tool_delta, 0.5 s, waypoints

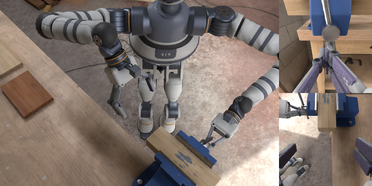R -11 643 414, 37 84 -39, -72 0 -69, 120. L 219 837 336, -69 21 -69, -71 0 71, 0. Camera 837, -1 82 57, 100 1 0

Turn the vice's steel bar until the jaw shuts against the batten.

R499500499500500500500 L561555487498498500500
